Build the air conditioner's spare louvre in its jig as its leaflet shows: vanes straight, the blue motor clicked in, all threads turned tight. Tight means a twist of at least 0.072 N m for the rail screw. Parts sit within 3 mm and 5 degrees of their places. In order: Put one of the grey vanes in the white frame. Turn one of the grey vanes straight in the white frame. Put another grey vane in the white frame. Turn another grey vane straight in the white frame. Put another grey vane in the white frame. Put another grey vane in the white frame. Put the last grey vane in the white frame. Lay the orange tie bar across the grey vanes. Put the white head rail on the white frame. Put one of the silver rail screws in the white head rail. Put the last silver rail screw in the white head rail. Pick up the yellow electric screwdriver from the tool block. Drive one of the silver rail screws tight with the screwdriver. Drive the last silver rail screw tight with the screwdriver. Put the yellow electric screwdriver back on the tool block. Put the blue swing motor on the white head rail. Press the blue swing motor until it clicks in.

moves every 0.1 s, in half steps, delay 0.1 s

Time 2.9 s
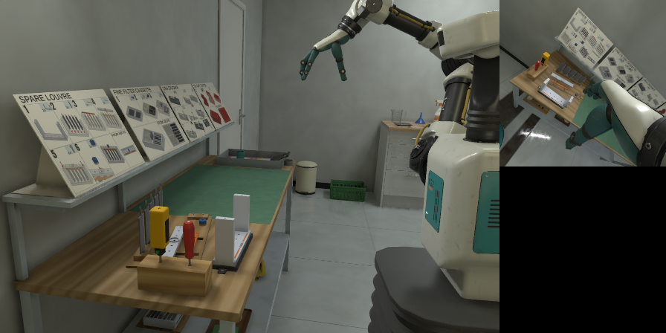C513 R551498546499600500401499512096t515488623i521606624m504606625r487607622l472604602e644483525

R497456497e501458507
R497458497e501460507
R494456497e500458506
R494456497e498458507
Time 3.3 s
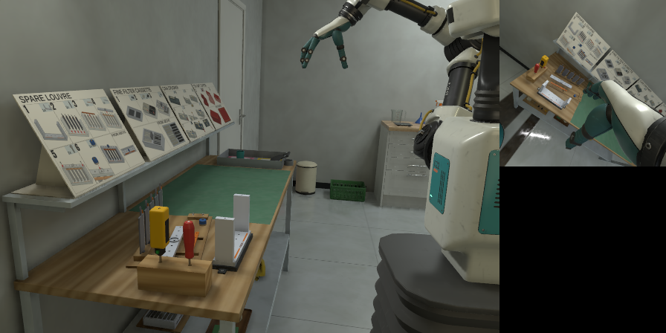C513 R551489546500600500401500512096t515488623i521606624m504606625r487607622l472604602e645473525

R494454497e500458506
R497456497e500460508
R497456497e500460508
R497460497e500462511
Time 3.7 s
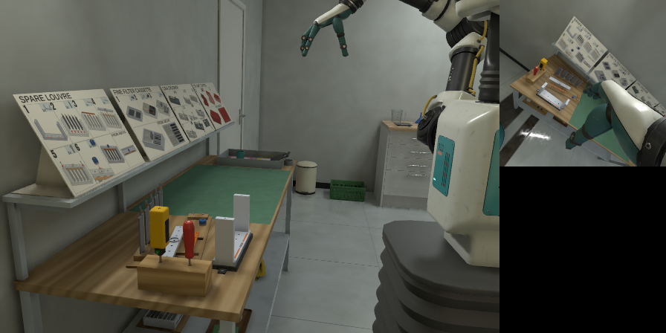C513 R551481546500600500401500512096t515488623i521606624m504606625r487607622l472604602e645464525

R494466497e501468516
R494474497e502476517
R497482497e501486513
R497490497e500496508
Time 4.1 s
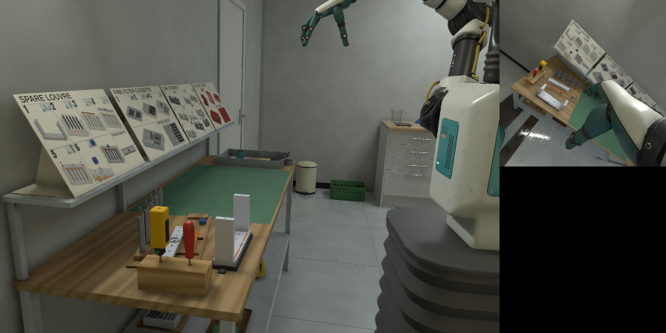C513 R550475546499600500401499512096t515488623i521606624m504606625r487607622l472604602e645459526

R497496497
hold
hold
R496512534507488499500
R493532571516476499500
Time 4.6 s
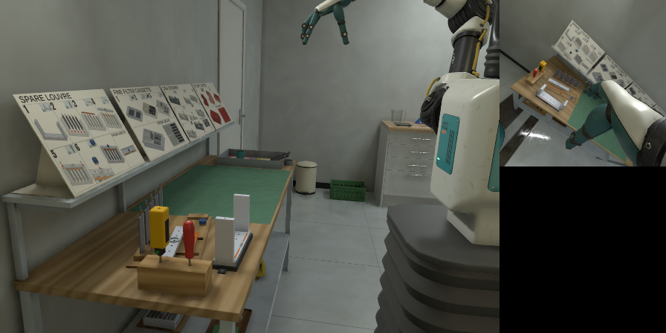C513 R550474546499600500401499512096t515488623i521606624m504606625r487607622l472604602e645458527

R486550593520468500500
R482554592520470500500
R477558583521470499500
R471560571521472499500
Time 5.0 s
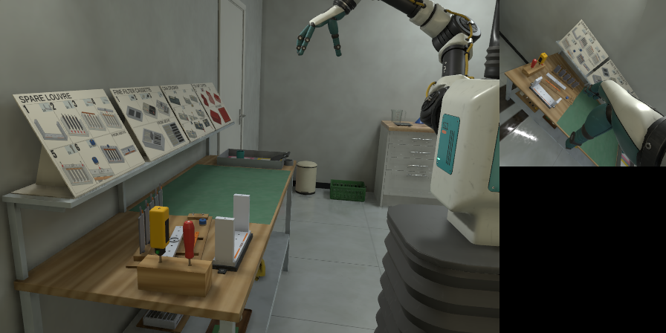C513 R549484564498599511400499493096t515488623i521606624m504606625r487607622l472604602e641472543

R465564561523472501500
R460568557520472500500
R456572553520472500500
R452576548520474498500
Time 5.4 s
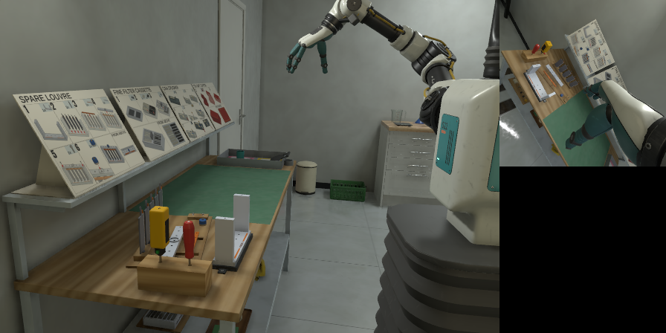C513 R542499580494597525404502471096t515488623i521606624m504606625r487607622l472604602e631493557

R447576537520474498500
R444578528518474499500
R439576517518474499500
R435578510518474499500
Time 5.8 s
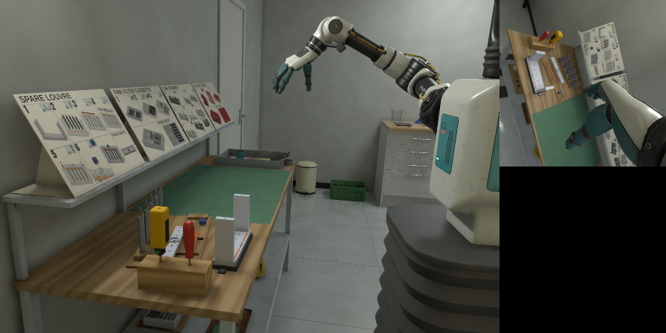C513 R531516588489593536411507454096t515488623i521606624m504606625r487607622l472604602e624499560

R434576500518474499500
R432574490516474499500
R428574480517474498500
R426570468517474498500
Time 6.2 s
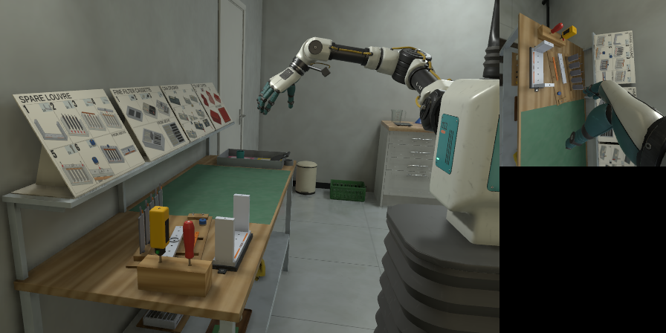C513 R517532589484588544421515440096t515488623i521606624m504606625r487607622l472604602e615484555

R423570457516472499500
R428562453514474498500
R454536466510484499500
R481512483
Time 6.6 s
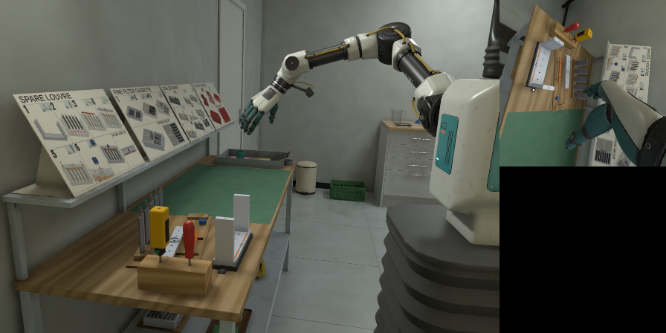C513 R502546582478584550434525429096t515488623i521606624m504606625r487607622l472604602e595472546

R500496494500498503500
hold
hold
hold
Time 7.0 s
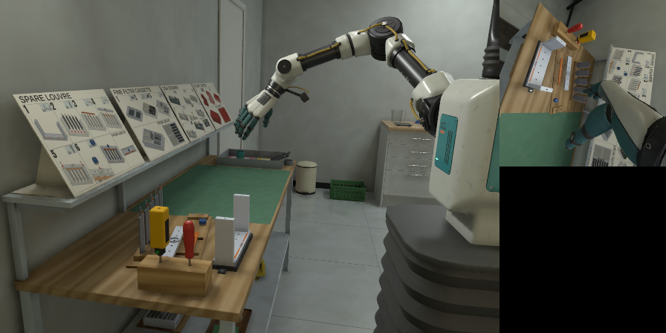C513 R501547581476583550435524428096t515488623i521606624m504606625r487607622l472604602e595472546

hold
hold
R503492494
R504492493
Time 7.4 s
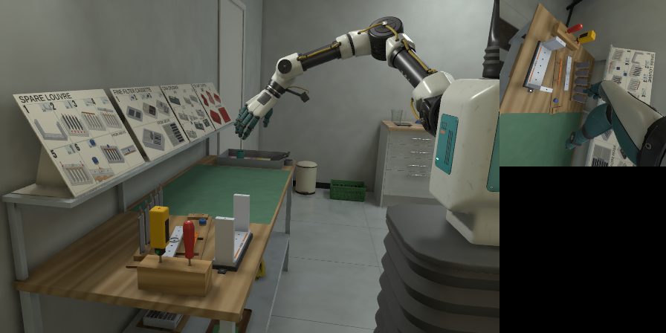C513 R501547581476583550435524428096t515488623i521606624m504606625r487607622l472604602e595472546

hold
hold
hold
R528498523496500501500
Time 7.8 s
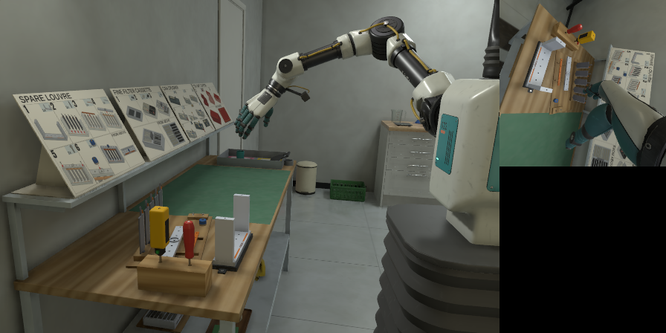C513 R501546581476583550435524428096t515488623i521606624m504606625r487607622l472604602e596472546

R554502548493500501500
R568512560490498501500
R565520554492498500500
R554532542492498500500
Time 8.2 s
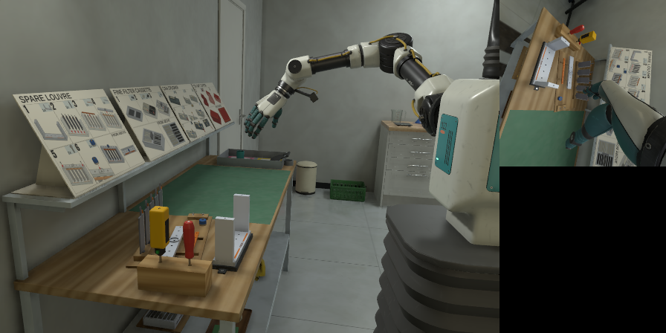C513 R512549591475586545435519426096t515488623i521606624m504606625r487607622l472604602e609486556

R545540529492498500500
R536550518490496498500
R529554511490494498500e522604520
R524560502490494498500e512620516
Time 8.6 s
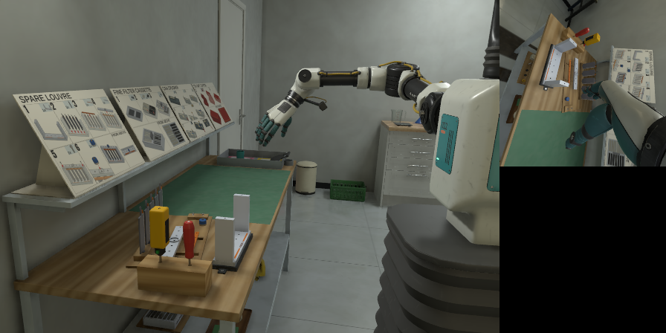C513 R519557596474588539437515424096t515488623i521606624m504606625r487607622l472604602e615501561

R514564492489494497500e500624508
R503568480490492496500
R491558473492490497500
R481568457489488497500
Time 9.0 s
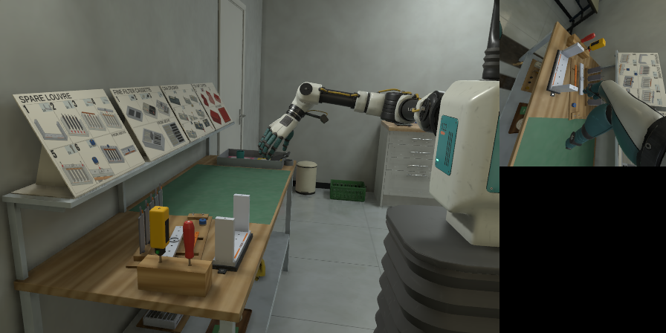C513 R521570595473591531441510420096t515488623i521606624m504606625r487607622l472604602e616523563

R472564450489486497500
R462554440490484496500
R454550431490482496500
R447540421490482496500
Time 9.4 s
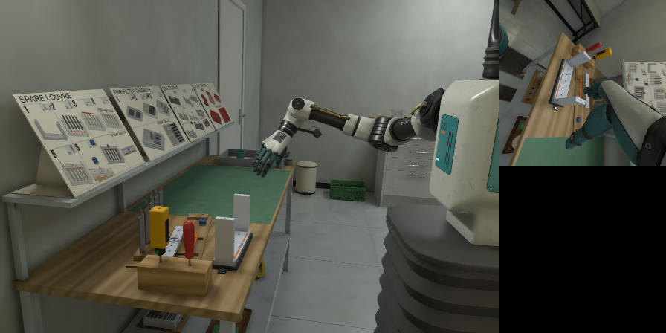C513 R513585582473594519452504412096t515488623i521606624m504606625r487607622l472604602e603549557

R447530421493482496500
R463516444497488497500
R485504476
hold
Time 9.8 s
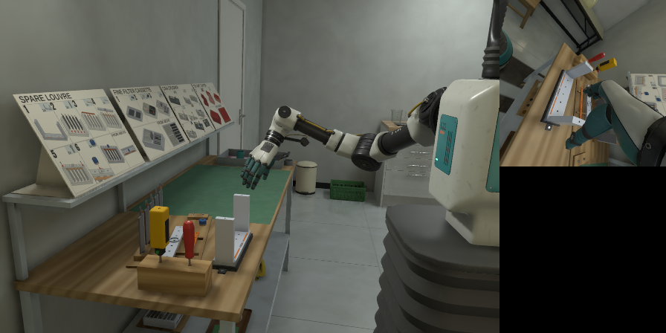C513 R505590571474596514460502409096t515488623i521606624m504606625r487607622l472604602e593558551

R506496500
hold
Rm500499500
Ri498500500m500485500r500492501l500499501
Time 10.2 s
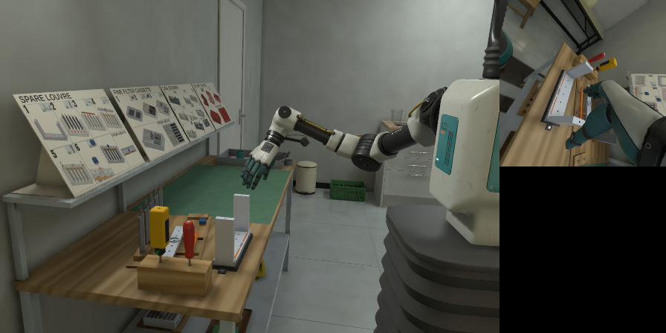C513 R505590571474596514460502409096t515488623i521606624m504606625r487607622l472604602e593558551

Ri496500500m500453485r500462496l502480507
Ri495500500m501444465r502437471l505448499
Rm502457453r502445450l507437471
Ri498500500m502481463r502472451l505457452
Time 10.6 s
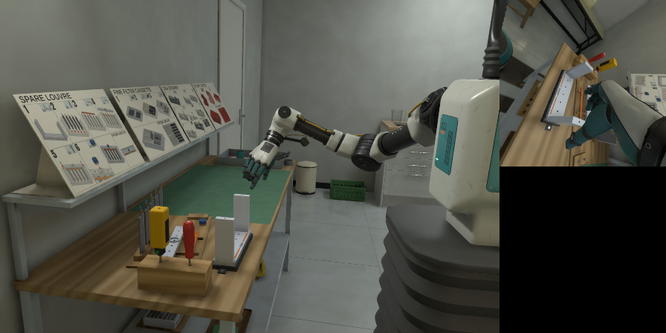C513 R505590571474596514459502409074t515488623i516605624m505549593r489545596l477553601e593558551

Rm501495482r501495472l502486460
Rm501499494l500500484
Rr500501497l501500498
Rt502513501i506500500m499498492
Rt503517502i506493502m499498492r500500499
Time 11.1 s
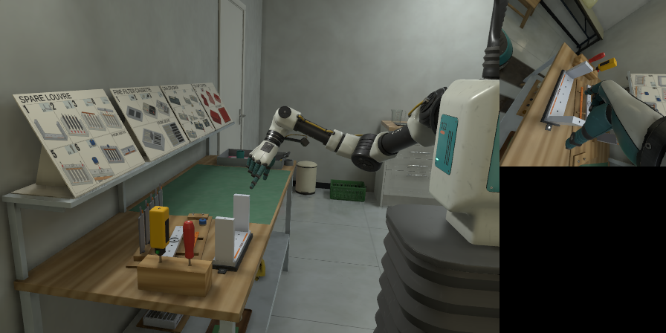C513 R505590571474596514459502409072t515488623i516605624m506544574r490540567l479538563e593558551

Rt503518501i505492502m499498493
Rt502514500i501488503m500498495
Ri500490502
Ri500492501
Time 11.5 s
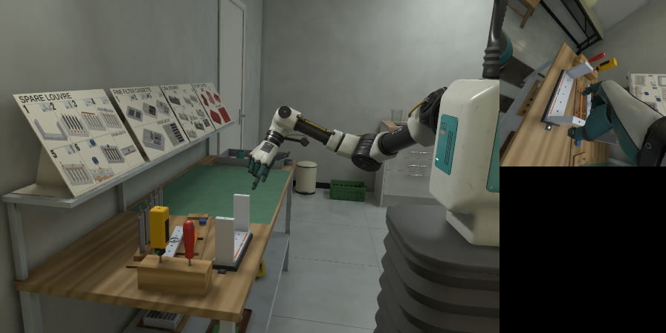C513 R505590571474596514459502409047t518507625i521597626m505541566r490540567l479538563e593558551

hold
Rt500501500i500497500
Ri500497499
Ri500497499
Ri500497499
Ri500495499
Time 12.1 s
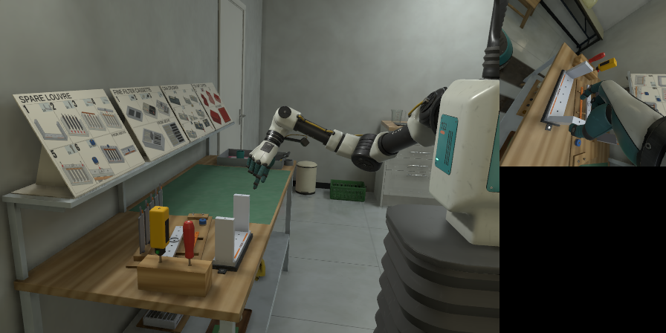C513 R505590571474596514459502409035t519513625i521585626m506540564r490540567l479538563e593558551

Ri500495499
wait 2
R501496499
R503498500
hold
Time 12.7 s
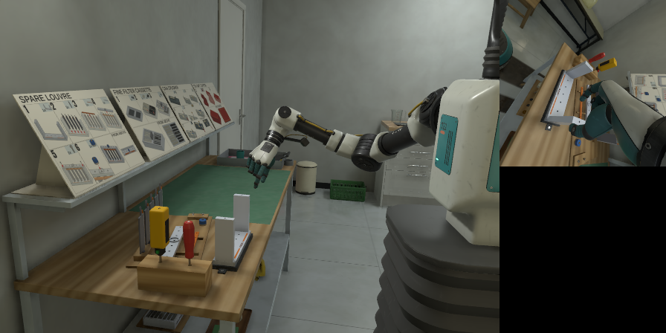C513 R505590571474596514459502409033t519513625i521581625m506540564r490540567l479538563e593558551

hold
hold
R463500491498506504500
R428504483497510506500
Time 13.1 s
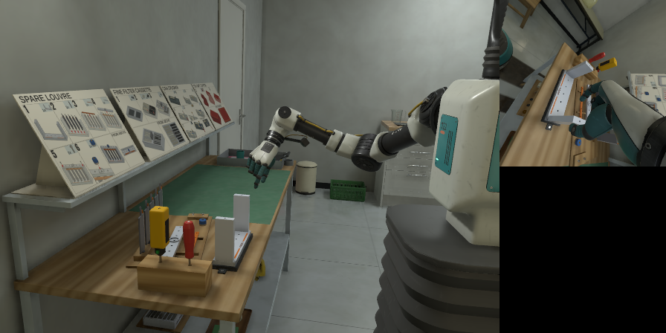C513 R505590572474595514459502409033t519513625i521581625m506540564r490540567l479538563e593558551

R424506478498510504500
R449502485500506503500
R478498491
R496496496
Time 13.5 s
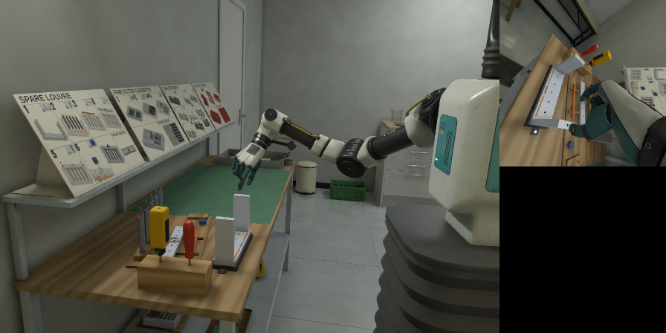C513 R492592569472595514454499411033t519513625i521581625m506540564r490540567l479538563e580561543

hold
hold
hold
B501498504
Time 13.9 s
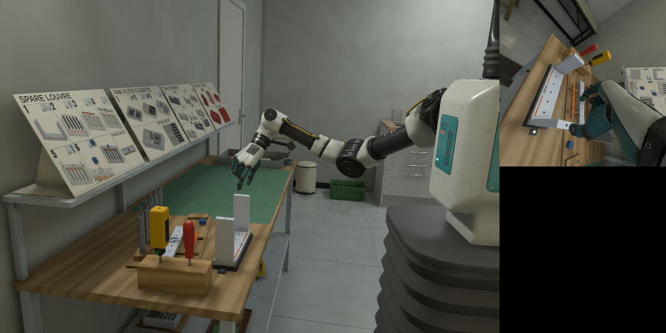C513 R492592569471595514454499411033t519513625i521581625m506540564r490540567l479538563e579561543

B504491514
B508482530
R498500504 B513473545
B517466557
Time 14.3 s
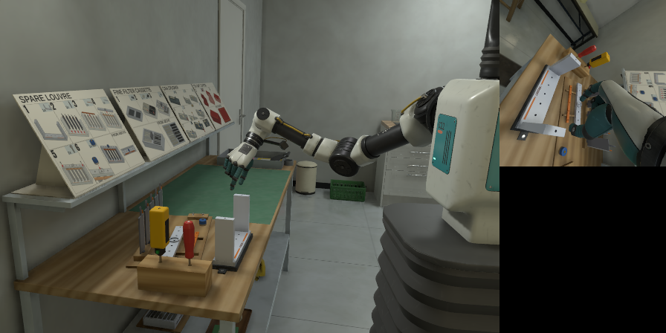C513 R480591565470595512461499408033t519513625i521581625m506540564r490540567l479538563e568561547

B520461566
B521459572
B521458573
B521459572
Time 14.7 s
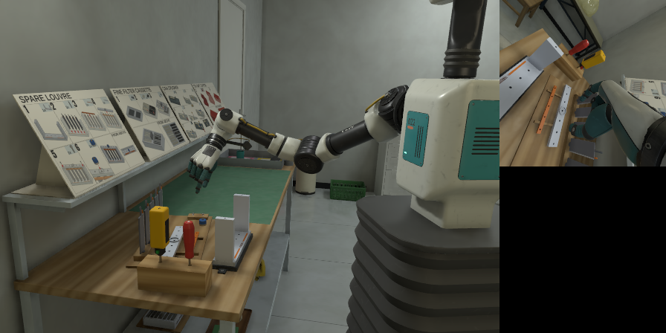C513 R448592555469595505480499402033t519513625i521581625m506540564r490540567l479538563e539561554

B519463565
B516470553
B512476541
B507485524
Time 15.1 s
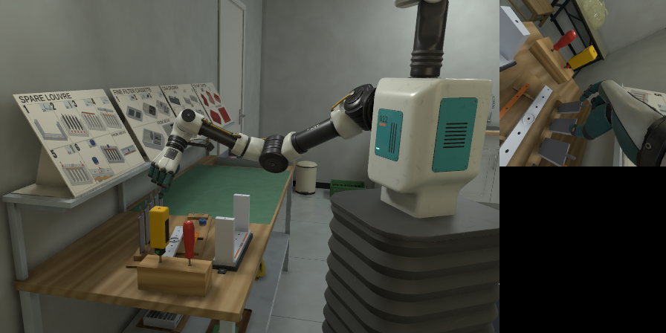C513 R425592541469595500497499400033t519513625i521581625m506540564r490540567l479538563e516561554

hold
hold
hold
hold
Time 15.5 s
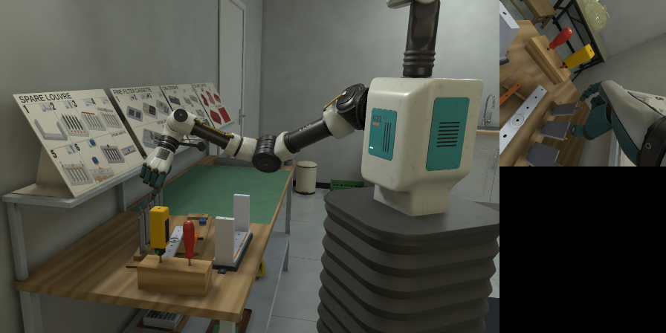C513 R424591539468595500498499400033t519513625i521581625m506540564r490540567l479538563e514561555

hold
hold
hold
hold
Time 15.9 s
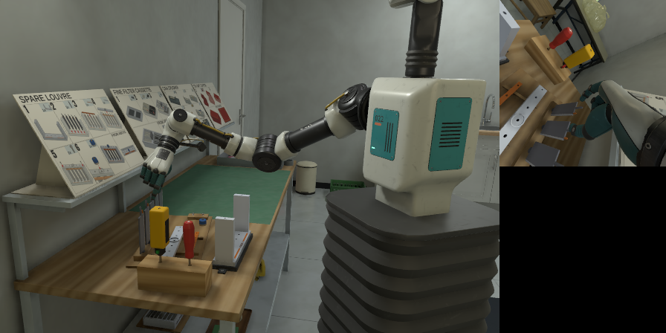C513 R423592539468595500498499400033t519513625i521581625m506540564r490540567l479538563e513561554

hold
hold
R475500474499506501500
R450506454497510503500
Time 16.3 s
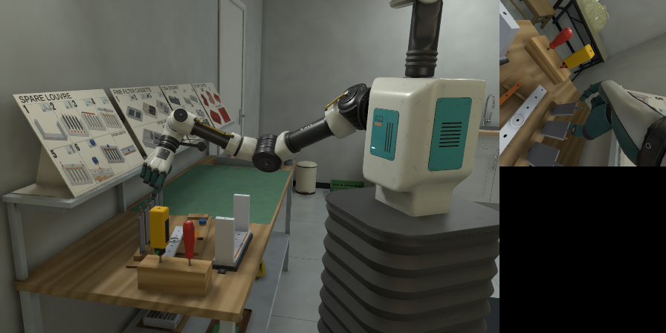C513 R422592538468595500497499400033t519513625i521581625m506540564r490540567l479538563e512561553

R446510446497510506500
R463512461498508504500
R484512480
R499510493
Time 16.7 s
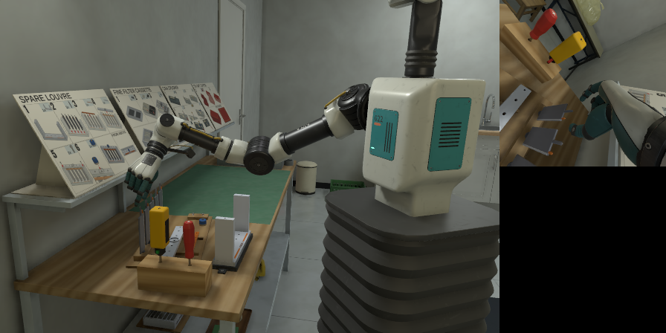C513 R413595530466594500491497400033t519513625i521581625m506540564r490540567l479538563e506560542

hold
R504500499
hold
hold
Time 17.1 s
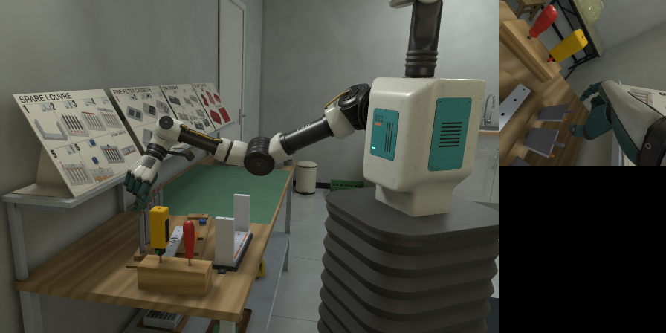C513 R413596530466594500491497400033t519513625i521581625m506540564r490540567l479538563e506561542

hold
hold
hold
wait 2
R508514500
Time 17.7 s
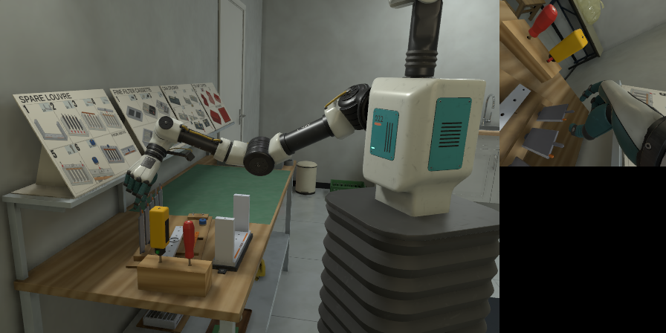C513 R413596530466594500491497400033t519513625i521581625m506540564r490540567l479538563e506561542

R513530499501502501500
R511540500
R507538499
R504532499
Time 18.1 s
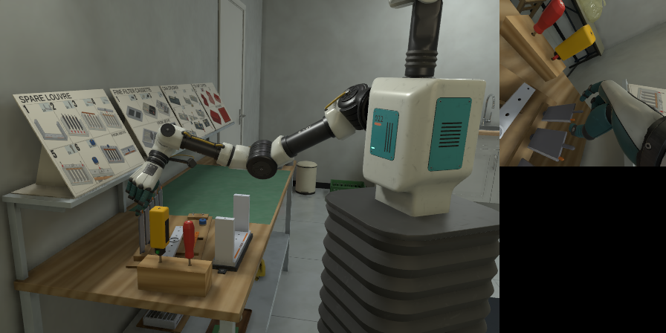C513 R415604531466594501490497400033t519513625i521581625m506540564r490540567l479538563e509564543

R503522497
R503510497
hold
hold
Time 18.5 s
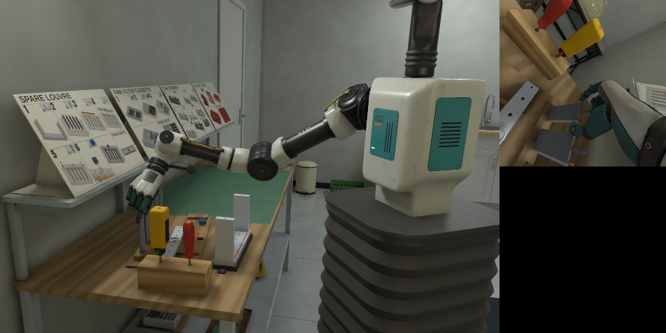C513 R414607530466594501491497400033t519513625i521581625m506540564r490540567l479538563e509565542

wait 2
R503496500t501505500i500494500
Rt501513500i500496501
Ri500496501
Rt501508500i500495500
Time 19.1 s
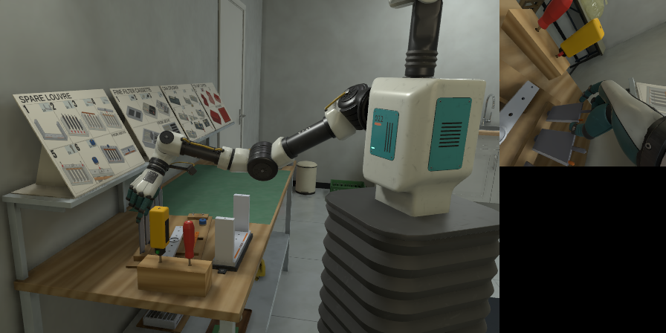C513 R414607530466594501490497400024t520519625i521577626m506540564r490540567l479538563e509565542

Rt500511499i500493499
Rt500508499
Rt500502500
Rt500497500
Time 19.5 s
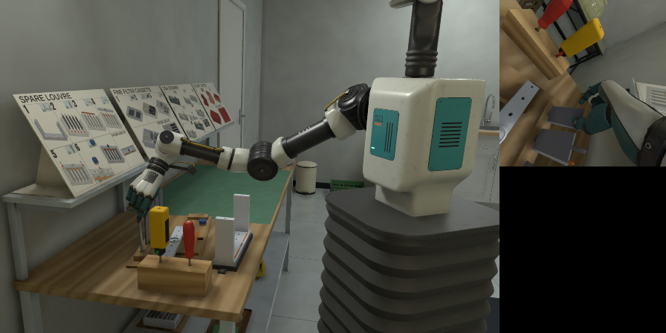C513 R414607530465594501490497400012t520529624i521572625m506540564r490540567l479538563e509565542

hold
Rt500497500
hold
hold
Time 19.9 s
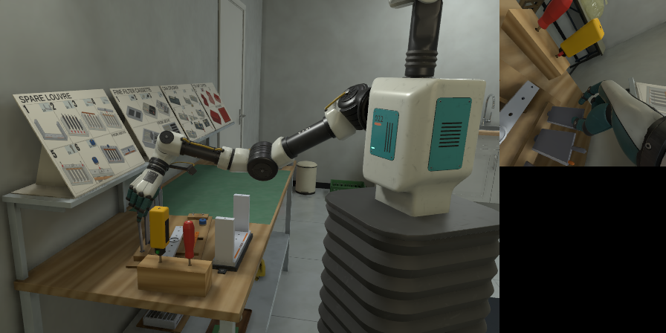C513 R414607530465594501490497400015t520526624i521571625m506540564r490540567l479538563e509565542

Rt499486500i500506500
Rt499483501
Rt499483500i500506500
Rt499488500i500504500
Rt499491500i500503500
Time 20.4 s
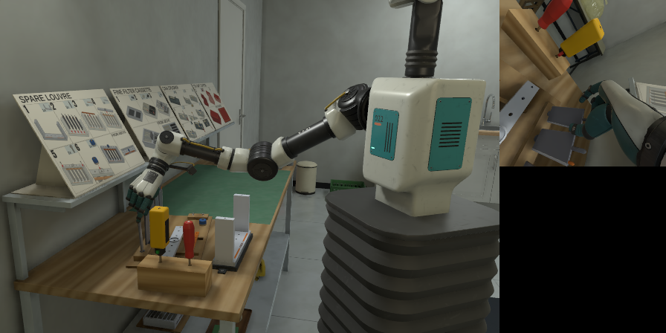C513 R414607530466594501490497400035t519509625i521578625m506540564r490540567l479538563e509565542

Rt499493500
Rt499494500
Rt499494499
Rt499493499
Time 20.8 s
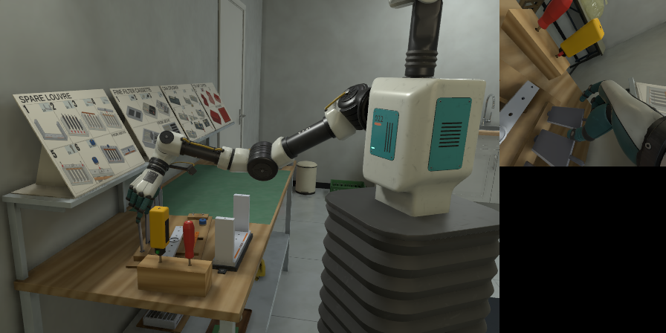C513 R414607530466594501490497400044t518501625i521580625m506540564r490540567l479538563e509565542

Rt497492499
Rt496493499
Rt495492498
Rt495490497
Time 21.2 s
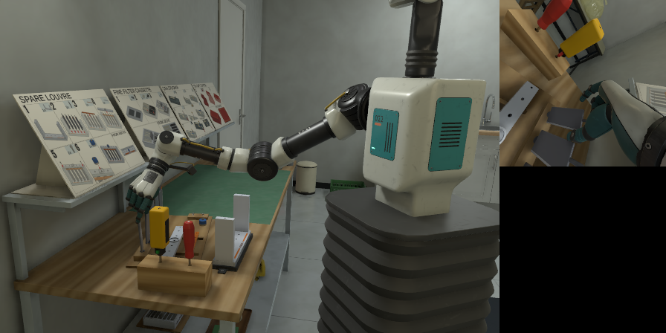C513 R414607530466594500491497400047t516498625i521580625m506540564r490540567l479538563e509565542

Rt496488497
R504494499
R503492497t499490498
R503488494t499495498
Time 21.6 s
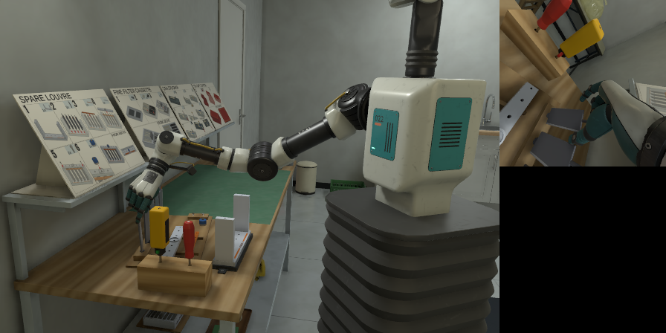C513 R414607529466594500491497400052t512494624i521580625m506540564r490540567l479538563e509565542

R503482494t499500499
R504474493t499501499
R504468493t501503500
R503462494t504503501
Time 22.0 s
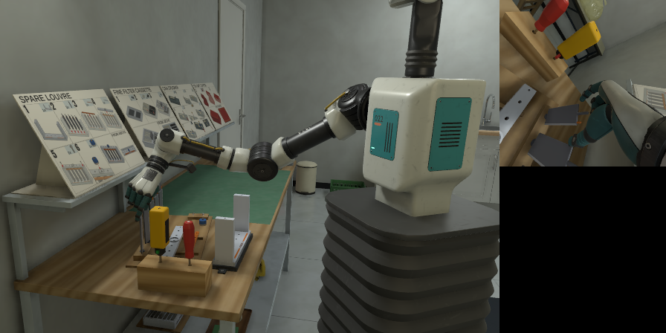C513 R415604529465594501490497401052t511493623i521580625m506540564r490540567l479538563e509565542

R503460497t505502501
R503466497
R503476497
R503486497
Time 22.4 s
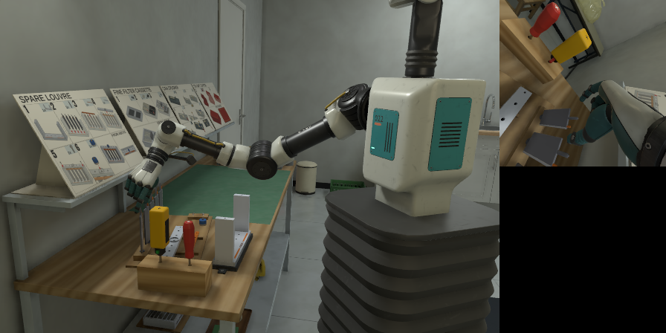C513 R415598528465594501490497400050t516495624i521580625m506540564r490540567l479538563e508564542

hold
hold
R504496499
hold
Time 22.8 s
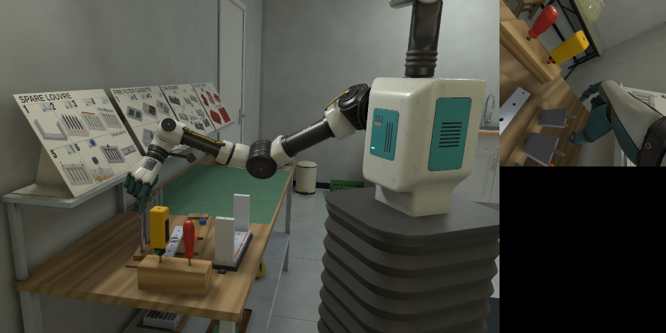C513 R414597528465594501490497400050t516496624i521580625m506540564r490540567l479538563e508563543

hold
hold
hold
hold
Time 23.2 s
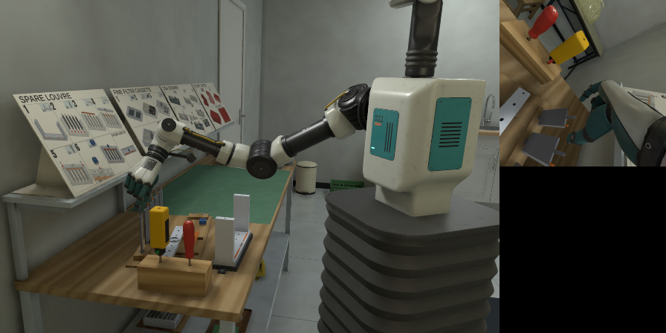C513 R415597528465594501490497400050t516496624i521580625m506540564r490540567l479538563e508563543

hold
Rt501503500
Rt503512501
Rt502512501
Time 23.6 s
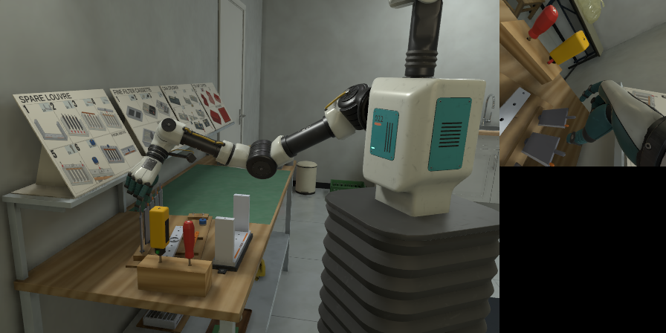C513 R415597528466594501490497400048t517497624i521580625m506540564r490540567l479538563e508563543

Rt502511501
Rt501508500
hold
hold
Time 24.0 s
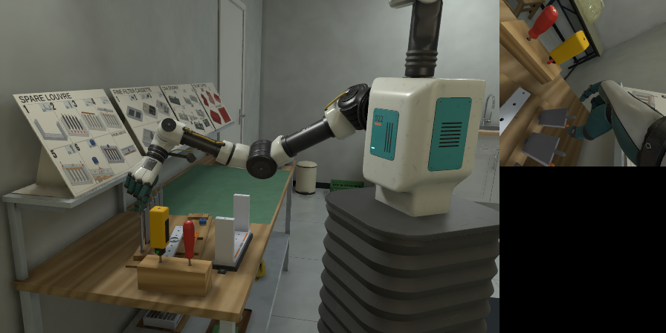C513 R415597528465594501490497400035t519510625i521580625m506540564r490540567l479538563e508563543

hold
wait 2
R500488506500486500500
R498482510501472499500
R497476511503466500500
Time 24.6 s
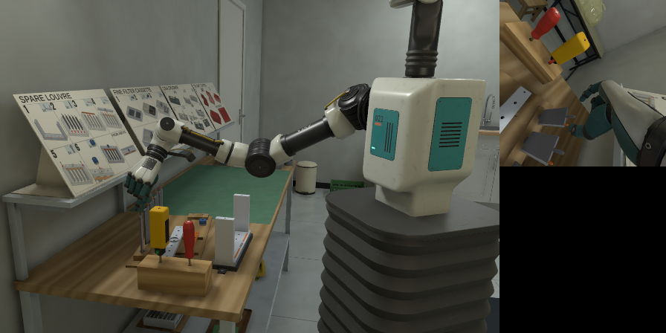C513 R414596529466594499496497400033t519512625i521580625m506540564r490540567l479538563e507562542

R501482507503470500500
R503488506501478501500
R506498503500486500500
R506506500
